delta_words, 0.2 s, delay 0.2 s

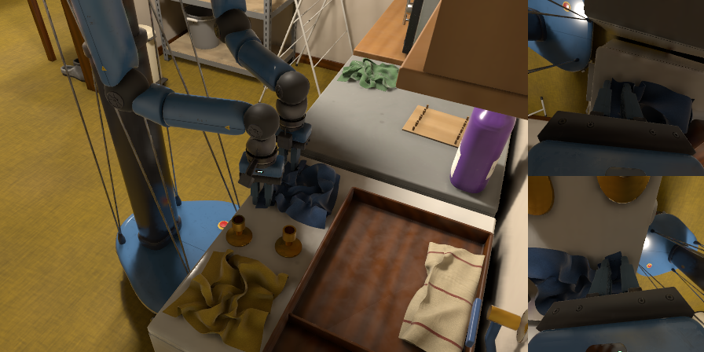R -3 746 747, 1 100 0, -98 1 19, 20. L 67 747 881, 0 100 0, 91 0 -43, 21. Base. Camera 1610, 0 67 74, 100 0 0

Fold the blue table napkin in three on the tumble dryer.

R right 3 down 2 tipleft 1 close 6 L right 4 down 2 near 1 tipaway 0 close 6 B500500500
